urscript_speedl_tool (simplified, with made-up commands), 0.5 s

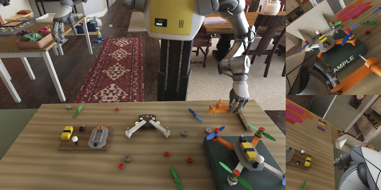R -395 282 913, 0 100 0, -37 0 -93, 104, tips 9 -10 133, 25 112 135, 7 113 135, -11 113 131. L 442 601 675, -5 100 -1, 4 1 100, 7, tips 16 -37 134, 26 -61 135, 6 -59 135, -11 -45 61. Base. Camera 1532, -2 59 80, 100 3 0

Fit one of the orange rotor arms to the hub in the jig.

right: speedl(in_tool([-0.001, -0.001, 0.000, 0.00, 0.00, 0.00]), a=5)
right: rq_move(0)
right: set_thumb([0.000, 0.000, 0.000])
right: set_index([0.000, 0.000, 0.000])
right: set_middle([0.000, 0.000, 0.000])
right: set_ring([0.000, 0.000, 0.000])
left: speedl(in_tool([0.029, -0.001, -0.077, 0.00, 0.00, 0.00]), a=5)
left: rq_move(255)
left: set_thumb([0.000, 0.000, 0.000])
left: set_index([0.000, 0.000, 0.000])
left: set_middle([0.000, 0.000, 0.000])
left: set_ring([0.000, 0.000, 0.000])
set_base([0.000, 0.000, 0.000])
